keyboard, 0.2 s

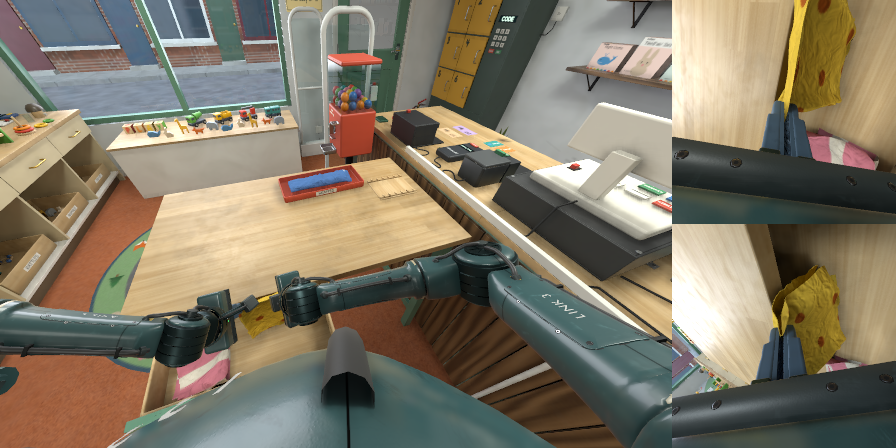R -135 539 291, -38 78 49, 25 60 -76, 3. L -248 539 253, -5 80 60, 24 59 -77, 3. Base. Head 2 44. Camera 1367, 0 69 72, 100 0 0

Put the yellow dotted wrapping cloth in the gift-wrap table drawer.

R> d1 f5 s2 L> d1 f5 s1 k1
